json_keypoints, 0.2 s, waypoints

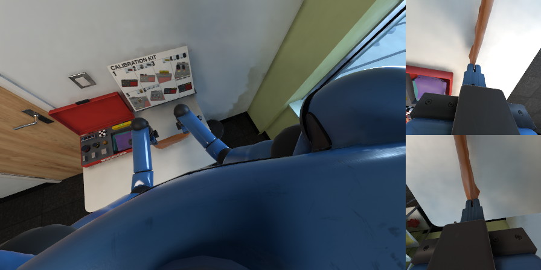R 480 -68 141, 0 0 -100, 100 0 0, 3. L 479 135 140, -1 0 -100, -100 0 1, 3. Base. Head -22 66. Camera 85 -22 942, 38 -15 -91, -37 -93 0
{"right": {"points": [479.8, -68.7, 261.4, 468.5, -68.4, 141.4, 491.3, -68.4, 141.4]}, "left": {"points": [479.9, 135.2, 260.2, 468.0, 134.9, 140.2, 490.5, 135.0, 140.1]}, "base": [0.0, 0.0, 0.000], "head": [-0.384, 1.152]}

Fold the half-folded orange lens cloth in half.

{"right": {"points": [473.7, -68.9, 250.6, 461.7, -68.8, 130.6, 486.0, -68.5, 130.6]}, "left": {"points": [473.4, 134.5, 249.3, 461.2, 134.9, 129.4, 485.5, 135.1, 129.3]}, "base": [-0.3, 0.3, 0.000]}
